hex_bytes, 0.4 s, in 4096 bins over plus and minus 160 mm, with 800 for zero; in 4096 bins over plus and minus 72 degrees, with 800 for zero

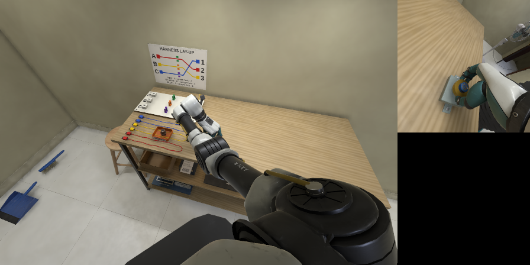R 68 649 545, 0 100 1, 93 0 -37, 41, tips 15 18 125, 25 74 125, 6 74 125, -10 43 56, -22 42 51. Base. Head -31 48. Camera 713, 0 75 66, 100 0 0

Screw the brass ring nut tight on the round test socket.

8088057FC8088034BC7757E873081880A88380A7FB87D812800800800800800800800800800800800
